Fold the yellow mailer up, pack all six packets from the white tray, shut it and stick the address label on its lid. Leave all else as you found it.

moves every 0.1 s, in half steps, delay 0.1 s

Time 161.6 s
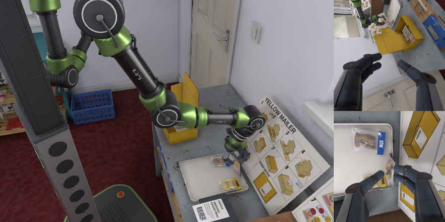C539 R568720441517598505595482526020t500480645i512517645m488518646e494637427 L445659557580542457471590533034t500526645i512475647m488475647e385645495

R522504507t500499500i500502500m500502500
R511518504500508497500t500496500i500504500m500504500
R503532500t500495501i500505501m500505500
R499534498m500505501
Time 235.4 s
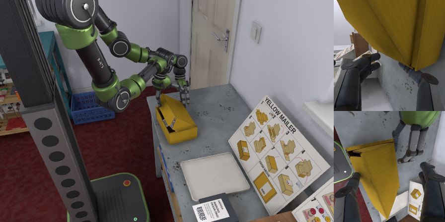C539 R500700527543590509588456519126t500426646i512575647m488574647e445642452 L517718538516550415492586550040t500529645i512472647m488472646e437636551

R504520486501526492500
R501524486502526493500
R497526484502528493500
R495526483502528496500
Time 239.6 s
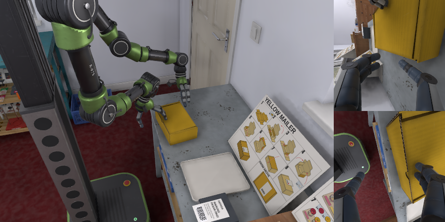C539 R475721510530595505594469516107t500437646i512561647m488561647e434645435 L519714541516551415491586550040t500529646i512472647m488472646e437636552

R523408405513500502500t500511500i500489500m500489500 L483448529520484504500
R539424375524500503500t500512500i500488500m500489500 L476448527521482506500
R549444353534500502500t500512500i500487500m500488500 L473452521521482506500
R554454346540502497500t500512500i500488500m500488500 L472458514521482506500
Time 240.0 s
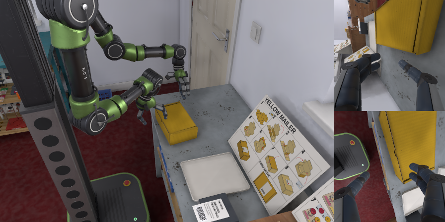C539 R481708494528595515594470513080t500450646i512548647m488548647e424644423 L516706546522560423484580558040t500529646i512472647m488472646e428640549

R555460345543502491500t500512500i500488500m500488500 L468472494521486506500
R558464351542504484500t500512500i500488500m500488500 L465484472522490507500
R583470358541504477500t500512500i500488500m500488500 L460494455522492507500
R613476365539506471500t500512500i500488500m500488500 L461498449521494508500
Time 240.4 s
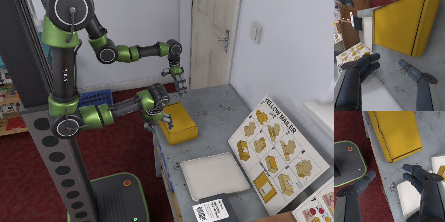C539 R490702471533587536593463504052t500464646i512534647m488535647e407641424 L511703543524569432477572565040t500529646i512472647m488472646e420643544

R636490370536506465500t500512500i500488500m500488500 L470500460515496505500
R641504370532508461500t500503500i500498500m500498500
R628518364525508456500t500512497i500491498m500491498
R604526358520510453500t500504500i500496500m500495500
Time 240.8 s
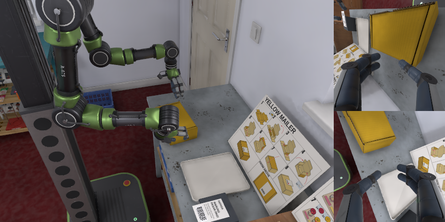C539 R512702453549571550585447493034t500474645i512525646m488526647e415644435 L508703539524574438474567570040t500529646i512472647m488472646e415644541

R569530348512510450500t500511497i500491498m500491498
R536530341508512448500t500499501i500500501m500500501
R502532333499512448500t500506499i500496499m500496499
R474530328492514448500t500496502i500502501m500502501
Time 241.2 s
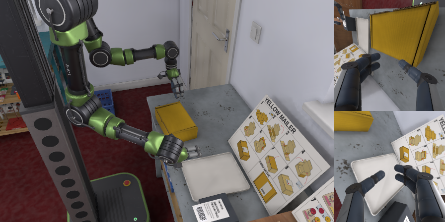C539 R521706429567552552568428485022t500481644i512520646m488520646e422644438 L508703538524574437474567570040t500529646i512472647m488472646e415644541

R427530327486514454500t500497501
R382526330483514459500m500502501
R352526335481512463500
R385530343474514464500
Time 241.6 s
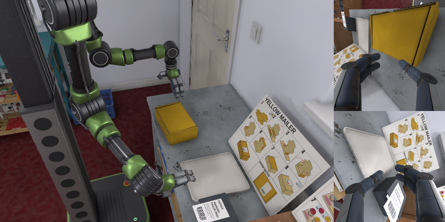C539 R508710403581538545548413486025t500478645i512521646m488521647e426644442 L508703538524574437474567569040t500529646i512472647m488472646e415644541

R446540353468514464500
R517558374460516466500
R562570395458518470500
R563558429466516479500
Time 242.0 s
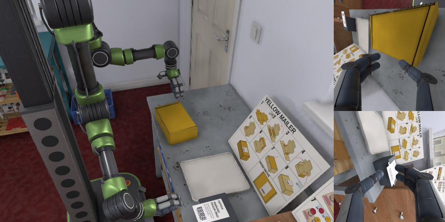C539 R506717382590527533529404499026t500478645i512521646m488521647e432645434 L508703538524574437474567569040t500529646i512472647m488472646e415644541

R541536459478510490500
hold
hold
hold
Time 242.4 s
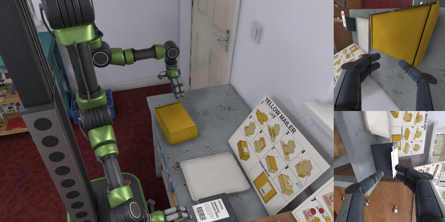C539 R511721376593526526525403507026t500478645i512521646m488521647e433645430 L508703538524574437474567570040t500529646i512472647m488472646e415644541

hold
hold
hold
R529498509
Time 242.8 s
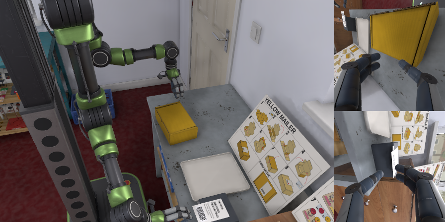C539 R511722376593526526525404507026t500478645i512521646m488521647e433645430 L508703538524574437474567570040t500529646i512472647m488472646e415644541

R557498516
R568498520
R557498516
R535498512
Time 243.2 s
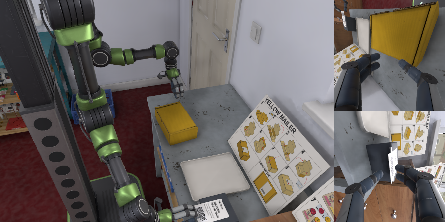C539 R520722379593526526525404507026t500478645i512521646m488521647e435645429 L508703538524574437474567570040t500529646i512472647m488472646e415644541

hold
hold
hold
hold
hold
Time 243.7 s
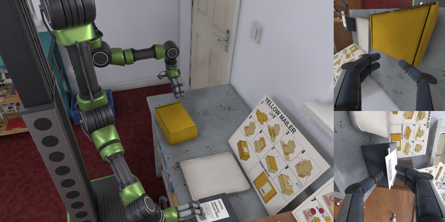C539 R522721380593526526525404507026t500478645i512521646m488521647e435645429 L508703538524574437474567570040t500529646i512472647m488472646e415644541

hold
Rt500505500i500496500m500495500
hold
Ri500495500m500495500
Rt500505500i500495500m500494500
Rt500505500i500495500m500495500
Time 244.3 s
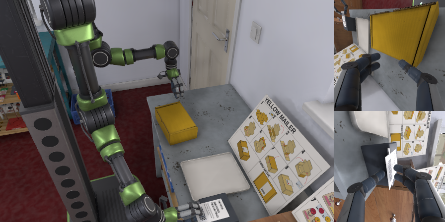C539 R522721380593526526525404507017t500483645i512517646m488517647e435645429 L508703538524574437474567570040t500529646i512472647m488472646e415644541

Rt500505500i500495500m500494500
Rt500505500i500495500m500494500
Rt500505500i500495500m500494500
Rt500505500i500495500m500494500
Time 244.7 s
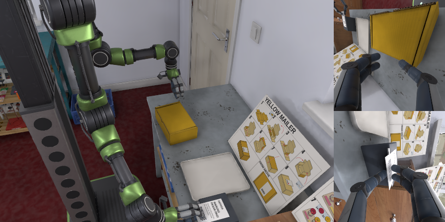C539 R522721380593526526525404507005t500489645i512511647m488510647e435645429 L508703538524574437474567570040t500529646i512472647m488472646e415644541

Rt500505500i500495500m500495500
Rt500504500i500495500m500499499
Rt500508496i500494497m500492496
Rt500517490i500487493m500484492
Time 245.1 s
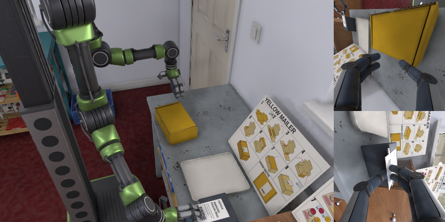C539 R522721380593526526525404507000t500492646i512508647m488508647e435645429 L508703538524574437474567570040t500529646i512472647m488472646e415644541

Rt500524484i500481489m500478488
R497500500t500522486m500479489
Ri500481490m500478489
hold
